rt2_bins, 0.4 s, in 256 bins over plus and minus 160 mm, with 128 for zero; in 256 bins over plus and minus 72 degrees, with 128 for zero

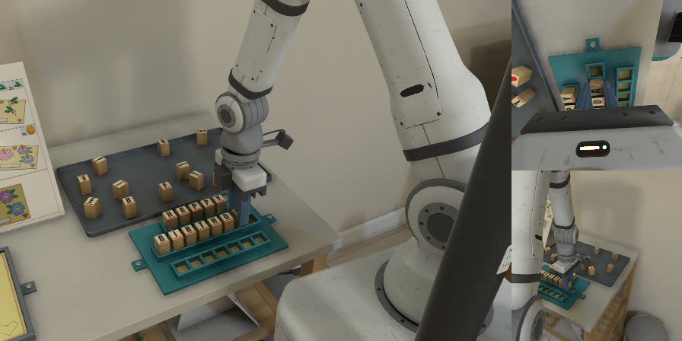R 410 148 42, -1 0 -100, -100 -8 1, 23. Base. Camera -284 480 670, 73 -38 -57, -43 -90 5

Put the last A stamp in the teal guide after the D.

0 128 128 125 128 128 128 177 128 128 128
